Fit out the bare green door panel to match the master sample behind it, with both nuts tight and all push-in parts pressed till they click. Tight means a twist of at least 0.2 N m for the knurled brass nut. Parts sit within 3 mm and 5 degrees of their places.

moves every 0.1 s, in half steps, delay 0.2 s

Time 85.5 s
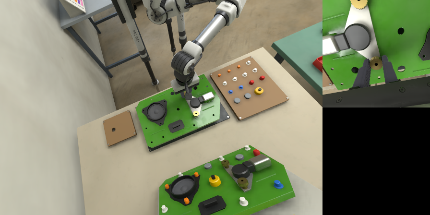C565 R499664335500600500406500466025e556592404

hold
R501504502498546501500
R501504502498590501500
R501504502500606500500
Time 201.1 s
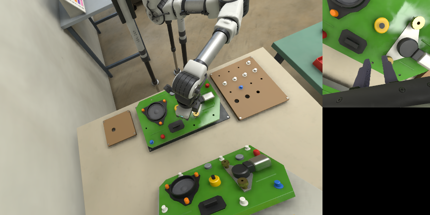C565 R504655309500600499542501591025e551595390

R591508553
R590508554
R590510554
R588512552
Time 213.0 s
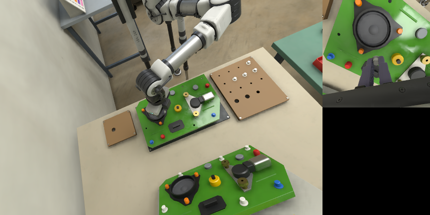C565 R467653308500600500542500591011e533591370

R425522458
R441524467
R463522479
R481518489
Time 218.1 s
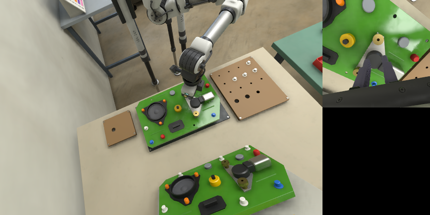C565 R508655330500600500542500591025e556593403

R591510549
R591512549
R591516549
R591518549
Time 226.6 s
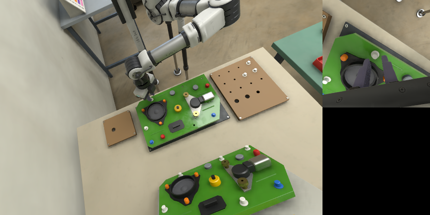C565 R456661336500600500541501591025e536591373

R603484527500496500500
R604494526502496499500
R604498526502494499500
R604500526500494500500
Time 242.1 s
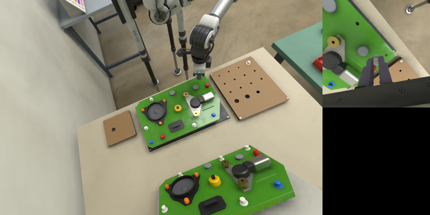C565 R510657353500600500516500599012e561592428

R437510491
R458512494
R476514496
hold
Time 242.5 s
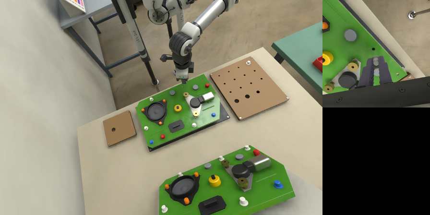C565 R497658351500600500517500599012e559591417

R497504499
R500500500
hold
hold
hold
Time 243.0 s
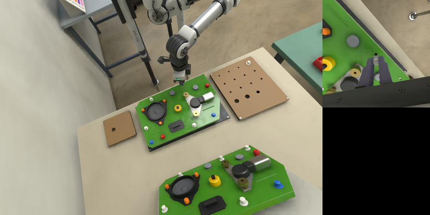C565 R495660350500600500517500599012e559591414

R502512499
R502524496
R501528497
R500526500
R499524503
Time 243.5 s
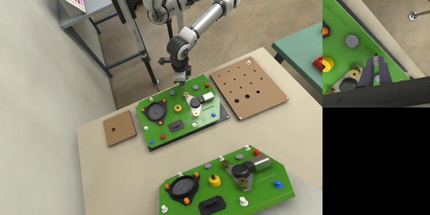C565 R495663350500600500517500599012e559592414

R500522500
R502522499
R502520499
R502520499
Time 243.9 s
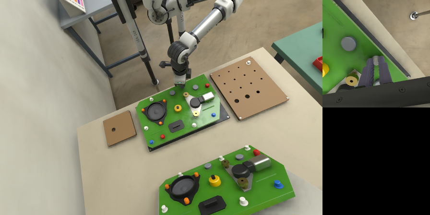C565 R495668350500600500517500599012e559594412

hold
R502508499
R502498499
R502496499
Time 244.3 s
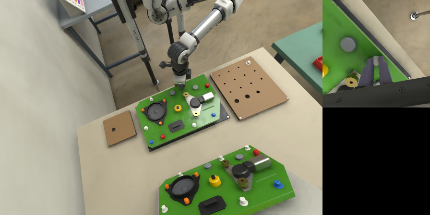C565 R495668350500600499517501599012e559595412

hold
hold
R500500500
hold
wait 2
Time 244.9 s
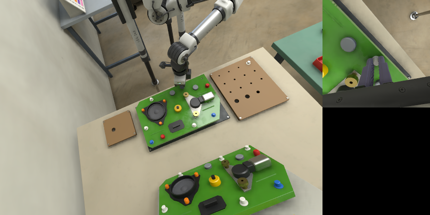C565 R495668350500600500517500599012e559595412

R500500500500500500510
hold
hold
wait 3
R500492500500500500503
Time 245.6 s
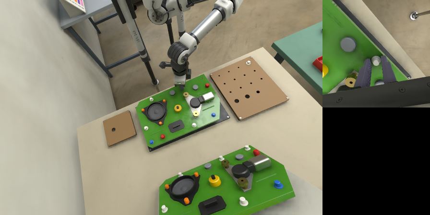C565 R495668350500600500517500599022e559595412

R503472501
R518458505
R550462515
R581474526
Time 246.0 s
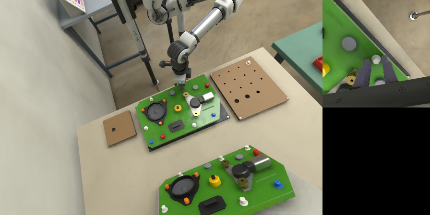C565 R496664350500600500517500599025e559592415

R598486534
R605496537
R605500537
R604504536
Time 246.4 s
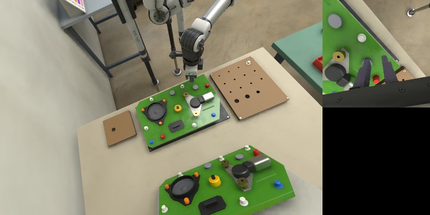C565 R514659356499600500517500599025e562594436

R604506536
R606508536
R606512536
R604514536
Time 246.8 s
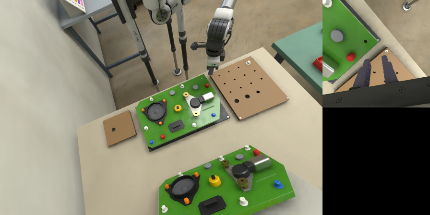C565 R534660363499600500517500599025e561597450

R604514536
R604516536499500498500
R604520536
R597522533
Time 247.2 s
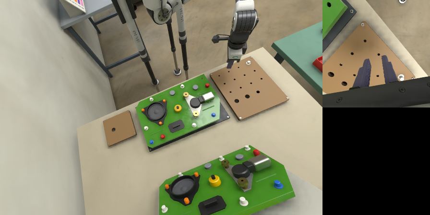C565 R557663371499600500517500599025e559602462

R581522526
R562522522
R539520513
R520516506
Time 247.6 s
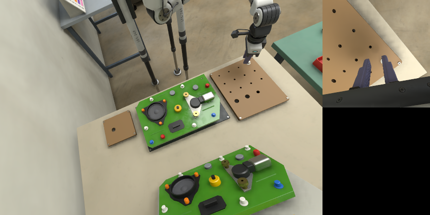C565 R579668379499600500517500599025e558606467

hold
hold
hold
R500500500
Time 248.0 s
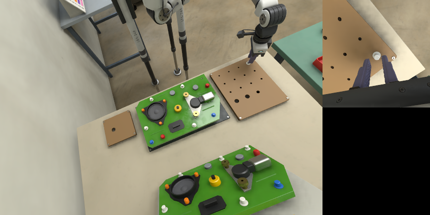C565 R583671380500600500517500599025e558608467

hold
R500510500
R498524501
R498528501
R501522502500500500475
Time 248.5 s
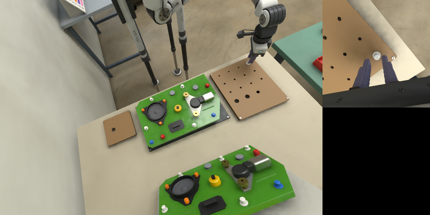C565 R583671380500600500517500599025e558608467

R500512500
R500506500
hold
hold
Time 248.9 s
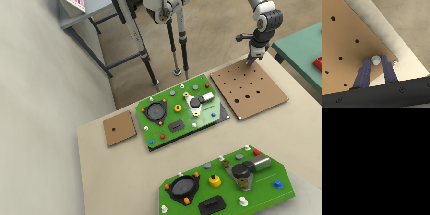C565 R583676380500600500517500599024e558610467

hold
hold
R500480500
R494460499
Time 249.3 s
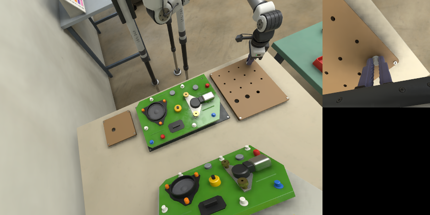C565 R583676381500600500517500599012e558610467

R469450489
R439450480
R415458471
R402466466
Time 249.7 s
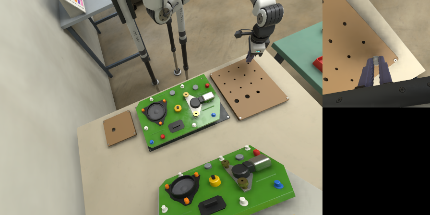C565 R576666378500600500517500599012e558605467

R398474463
R398478463
R396484464
R396486464
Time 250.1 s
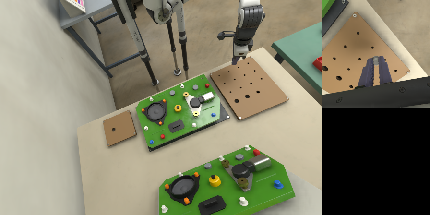C565 R557661372500600500517500599012e559601463

R398490463
R401494464501500502500
R414500470
R430506476
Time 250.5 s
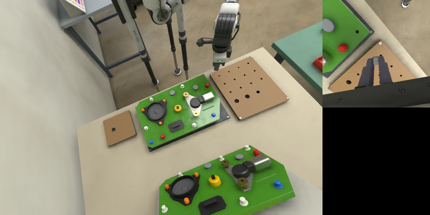C565 R535658364500600500517500599012e561596452

R453510483
R475512490
R489510498
hold
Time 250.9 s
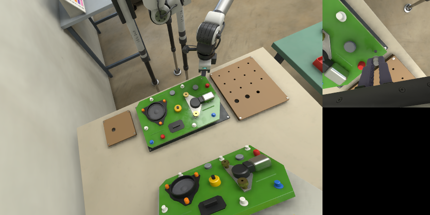C565 R522659359500600500516500599012e562594440

hold
hold
R501512502
R501522502
R501526502
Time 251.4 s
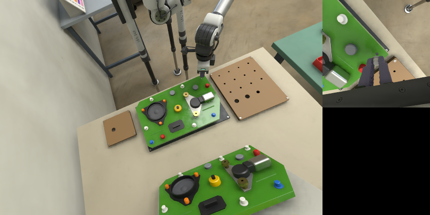C565 R521660359500600500517500599012e562595439

R500524500
R500524500
R500522500
R502522499
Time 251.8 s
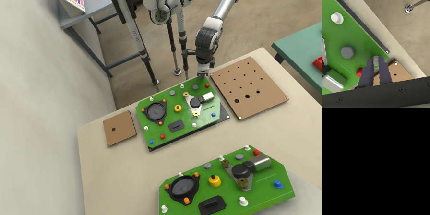C565 R521666359500600500517500599012e563598439

R500520500
hold
hold
R502508499
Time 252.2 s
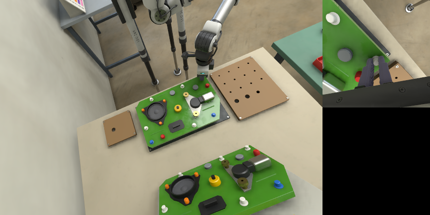C565 R521668359500600500517500599012e563598439

R502498499
R502494499
hold
hold
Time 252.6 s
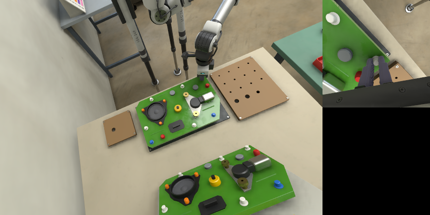C565 R521668359500600500517500599012e563598439

R500500500
hold
hold
hold
R500500500500500500510
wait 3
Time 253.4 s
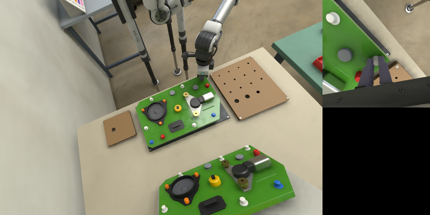C565 R521668359500600500517500599012e563598439

hold
hold
R500492500
R502472499
R502448499
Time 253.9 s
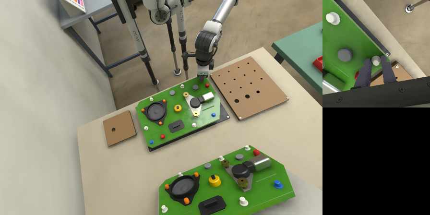C565 R521668359500600500517500599022e563598439

R502426499
R502418499500500500538
R500424500
R500438500
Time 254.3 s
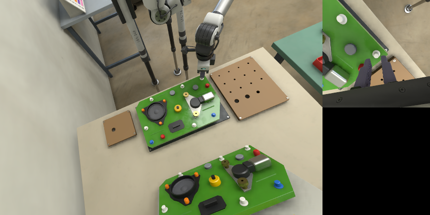C565 R521657359500600500517500599022e562593440

R500458500
R500476500
R500490500
hold
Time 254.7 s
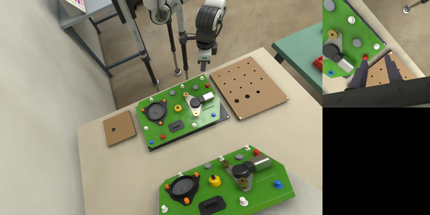C565 R521643359500600500517500599050e560588441

hold
hold
hold
hold
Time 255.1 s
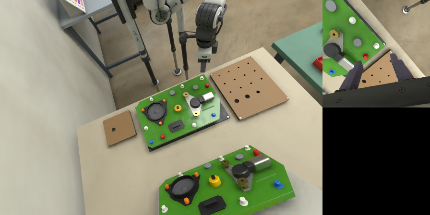C565 R521642359499600500517500599060e560587441

hold
hold
hold
hold
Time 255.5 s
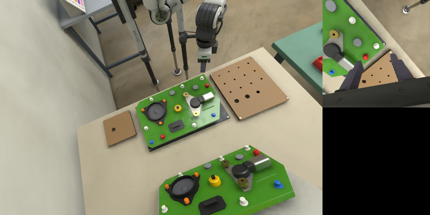C565 R521642359499600500517500599060e560587441

hold
hold
hold
hold
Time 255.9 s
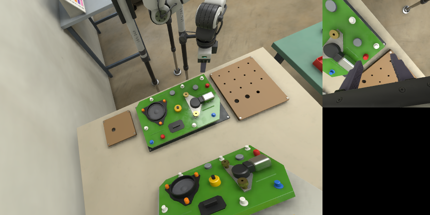C565 R521643359499600500517500599060e560587441

done
